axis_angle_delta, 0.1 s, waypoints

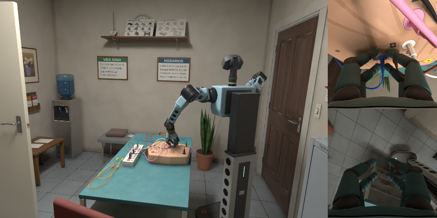R 372 -322 191, -2 -10 -100, -100 0 2, 24, tips 18 -20 131, 19 20 131, -19 20 131, -19 -20 131. L 154 441 99, 32 -30 -90, 73 68 3, 17, tips 19 17 131, 19 -16 131, -19 -10 130, -19 12 131. Base. Camera -1297 1099 693, 91 -36 -19, -36 -93 2

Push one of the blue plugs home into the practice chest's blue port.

right position: 0.1 0.1 0.0; rotation: -0.45 0.40 -0.80 0.3; gripper: 2.3; index: 0.0 0.0 0.0; middle: 0.0 0.0 0.0; ring: 0.0 0.0 0.0
left position: 0.0 0.0 -0.1; rotation: -0.86 0.49 -0.13 0.4; gripper: 2.3; thumb: 0.0 0.3 0.0; index: 0.0 -0.4 0.0; middle: 0.0 -1.2 0.1; ring: 0.0 1.0 -0.1
base: 0.0 0.0 0.0
